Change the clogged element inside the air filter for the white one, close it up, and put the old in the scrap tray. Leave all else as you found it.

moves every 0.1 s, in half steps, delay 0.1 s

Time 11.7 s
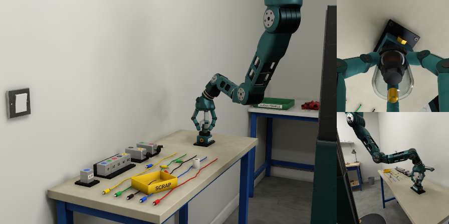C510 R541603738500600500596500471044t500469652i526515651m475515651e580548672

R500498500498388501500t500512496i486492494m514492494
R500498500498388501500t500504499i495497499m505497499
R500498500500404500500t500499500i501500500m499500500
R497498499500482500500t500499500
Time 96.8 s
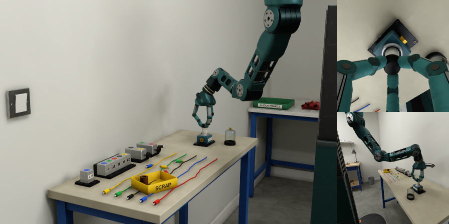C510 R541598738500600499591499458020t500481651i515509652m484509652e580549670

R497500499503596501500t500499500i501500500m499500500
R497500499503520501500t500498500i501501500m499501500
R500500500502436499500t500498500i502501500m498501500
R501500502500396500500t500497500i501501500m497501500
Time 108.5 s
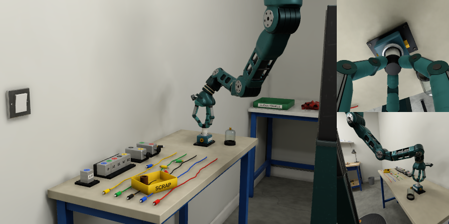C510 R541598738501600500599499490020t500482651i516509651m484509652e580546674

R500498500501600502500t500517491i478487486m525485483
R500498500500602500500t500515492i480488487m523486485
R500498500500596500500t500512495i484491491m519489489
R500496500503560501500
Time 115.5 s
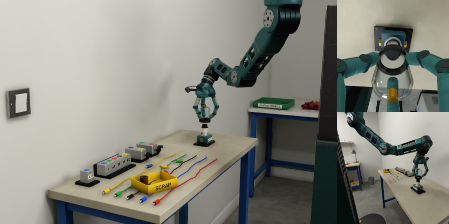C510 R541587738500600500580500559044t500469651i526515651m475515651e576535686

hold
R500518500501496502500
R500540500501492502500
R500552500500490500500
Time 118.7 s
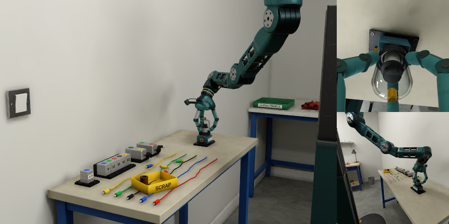C510 R541603738500600500583500556044t500469652i525515652m473515652e576535686

R501500497500608500500t500516494
R499500498501612502500m521488490
R499498498503614501500i481489491
R499498498502614499500t500512496i485491494m516491493
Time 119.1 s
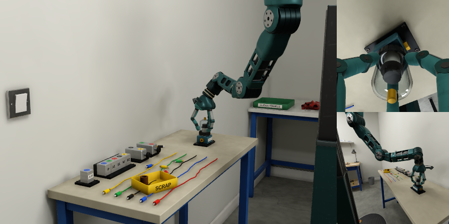C510 R541603738500600500597500478043t500469652i525514651m474515652e580548672

R499500498500612500500t500504499i495497498m506497498
R497498499503596501500t500499500i501500500m499500500
R497498499503520501500t500499500
R500500500502436499500t500498500i501501500m499501500
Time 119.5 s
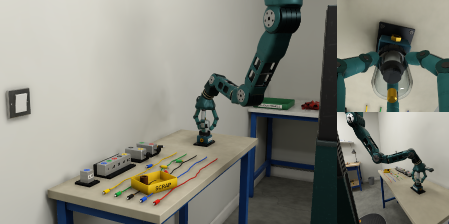C510 R541602738500600500571500430047t500467652i528516652m473516652e579552665

R501500502501396497500t500498500i501500500m498501500
R499500503500390500500t500498500i502501500m497502500
R499500503498388501500t500498500
R500500500500388500500t500502500m502499500
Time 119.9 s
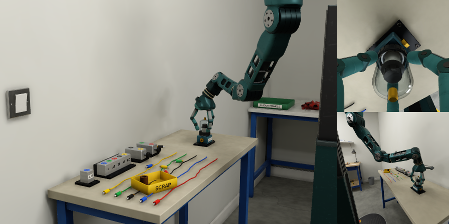C510 R541603738501600500600499502052t500465652i529517652m470517652e579545676

R500498500500388500500t500504500m503498500
R500498500498396501500
R498498501498434501500t500499500i499499500m501500500
R500500500500484500500t500504499i492495498m507496498
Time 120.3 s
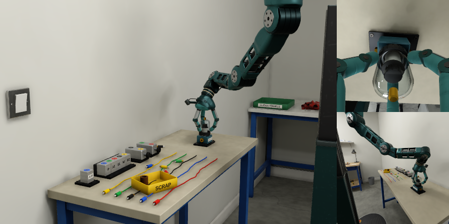C510 R541602738500600500575500566049t500468652i529517652m472516652e575532688

R500500500500544500500t500511496i484491494m515491494
R500500500500588500500t500517494i479488491m522487490
R500500500500608500500
R500500500503612501500
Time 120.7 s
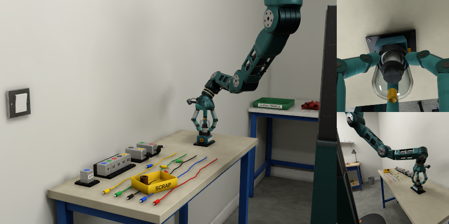C510 R541603738500600499598500519044t500470651i526515651m474515652e579542679

R499500498503612501500
R499500498500612500500t500511496i486492494m516491493
R500500500500612500500t500504499i495497498m506497498
R500500500501596502500t500499500i501500500m499500500
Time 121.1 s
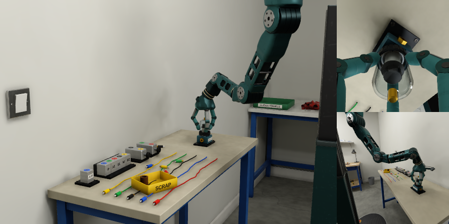C510 R541603738500600499580499440044t500469651i526515651m473516652e580551667

R499500498501518502500t500499500
R499500498500436500500t500498500i501501500m499501500
R500500500499396498500t500498500i501501500m498501500
R501502502500388500500t500498500i502501500
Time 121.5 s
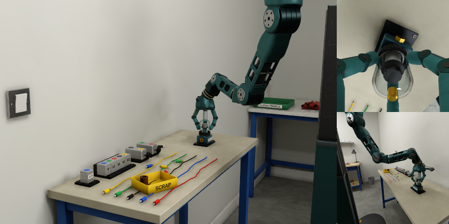C510 R541603738500600500592500462049t500466652i528516652m472516652e580550670

R499500503500388500500m498501500
R500498500500390500500t500501501i499499501m502499501
R500498500500388500500t500503501i497498501m503498501
R500500500498396501500t500504500m503498500
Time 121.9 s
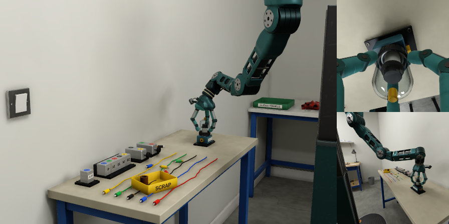C510 R541603738501600501590499543049t500466653i528516652m472516653e577539683

R497498499498436501500i496498499m505497498
R499498498498476501500t500509497i487493495m513493495
R500498500500496500500t500515494i480488490m521488490
Rt500515494i479488490m522488490
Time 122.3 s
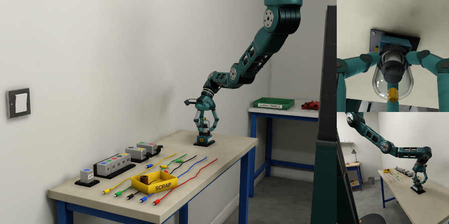C510 R541603738500600500574500567044t500470652i527515652m474515652e575532689

hold
R500498500
Rt500514495i479488490
R500496500
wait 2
R501498502500546500500
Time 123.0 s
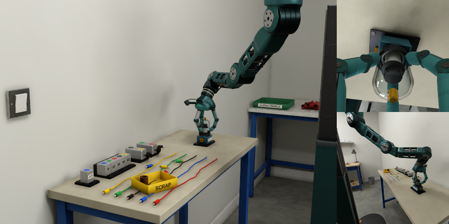C510 R541603738500600500574500567044t500470651i526515652m474515652e575532689

R501498502502592499500
R500496500503610501500
R500498500501612502500
R501498502500612500500
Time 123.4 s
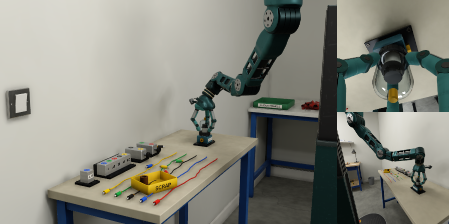C510 R541603738500600500600500499044t500470651i526515652m474515652e580546676

R500498500500612500500t500511496i484492493m517491493
R500498500502612499500t500504499i495497498m506497498
R500498500503596501500t500499500i501500500m499500500
R500498500503520501500t500499500
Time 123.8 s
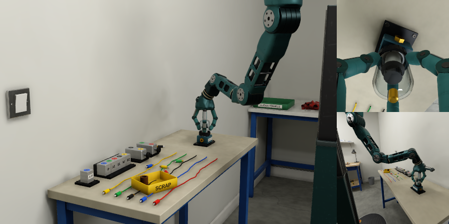C510 R541603738500600500569500428046t500469652i527516652m473516652e579552665

R500498500500436500500t500498500i501501500m499501500
R503500501499396498500t500498500i501501500m498501500
R500502500500388500500t500497500i503502500m497501500
R500500500498388501500i502501500
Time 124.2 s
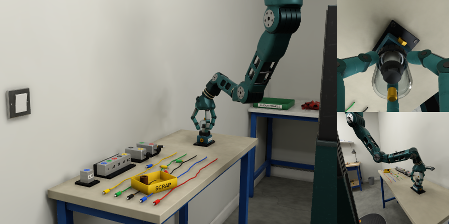C510 R541603738500600501598500482051t500466652i529517652m471517652e580548673

R500500500498388501500t500502500i498499500m503499500
R500498500500388500500i496498500m504498500
R500498500500396500500t500504500
R497498499498436501500t500501500i499499500m502499499
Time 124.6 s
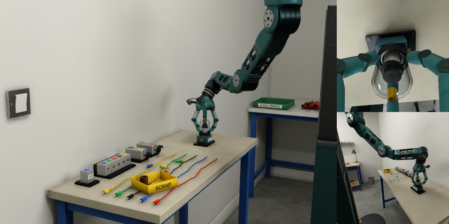C510 R541603738500600501581500559048t500467652i527516652m472516653e576535687

R500500500498484501500t500507498i491495497m510494496
R500500500500542500500t500513495i483490492m518490492
R500500500502588499500t500516494i480488490m521488490
R500500500502608499500i481489491
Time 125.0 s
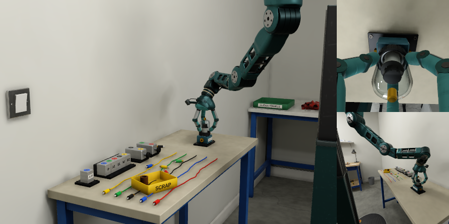C510 R541603738500600500592500539044t500469651i526515651m474515652e578539683

R500498500500612500500t500514495
R500498500501612502500
R500500500501612502500t500511496i486492494m515491494
R499498498500612500500t500504499i495497498m505497498
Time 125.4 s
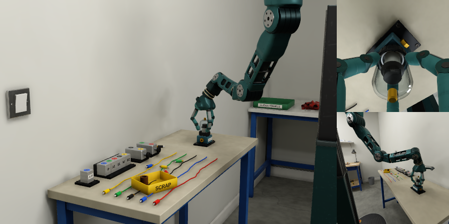C510 R541603738500600500591500458044t500470651i526515651m473515652e580550669

R500498500500596500500t500499500i501500500m499500500
R498500501502518499500t500499500
R499500498502436499500t500498500i501501500m499501500
R502500499500398500500t500497500i501501500m498501500
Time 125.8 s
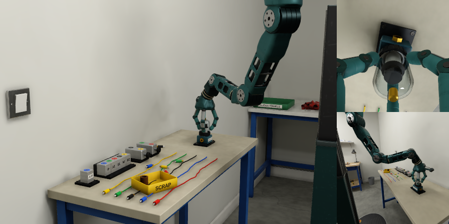C510 R541603738501600501583500444048t500468652i528516652m472516652e580551667

R501500502498390501500i502501500
R499500503498388501500
R498500501500388500500t500501501i499499501m502499501
R500498500500388500500t500503501i497498501m503498501
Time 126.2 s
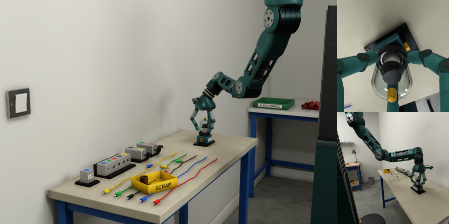C510 R541603738500600500597499523052t500465652i529517652m470517652e579542679

R500498500498396501500
R499498498498434501500t500502500i498499499m503498499
R500500500500484500500t500508497i490494496m511494496
R500500500500542500500t500514495i482490492m519489492
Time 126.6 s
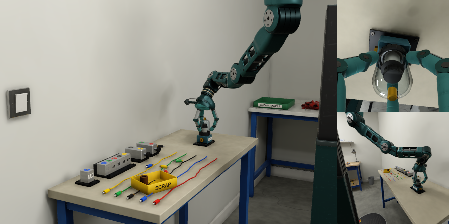C510 R541603738500600500576500565046t500468652i527515652m473516652e575532688

R500500500500588500500t500516494i479488490m522488490
R500500500500608500500t500516494
R500500500500612500500
R500500500502612499500
